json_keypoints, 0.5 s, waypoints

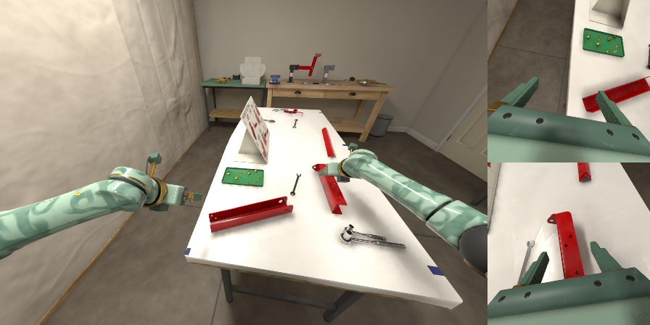R 730 -386 82, 67 -11 -74, -15 -99 1, 80. L 544 199 150, 66 -14 -74, -20 -98 1, 110. Base. Head 0 35. Camera 179 0 530, 82 0 -57, 0 -100 0
{"right": {"points": [650.2, -373.2, 170.2, 737.3, -336.4, 81.0, 722.8, -435.3, 82.1]}, "left": {"points": [464.9, 215.8, 239.2, 530.8, 135.3, 150.9, 556.3, 262.8, 149.4]}, "base": [0.0, 0.0, 0.000], "head": [0.001, 0.612]}

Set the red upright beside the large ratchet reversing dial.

{"right": {"points": [649.7, -373.8, 135.4, 736.8, -336.9, 46.2, 722.3, -435.9, 47.2]}, "left": {"points": [464.8, 215.7, 239.4, 530.7, 135.2, 151.0, 556.2, 262.6, 149.5]}}
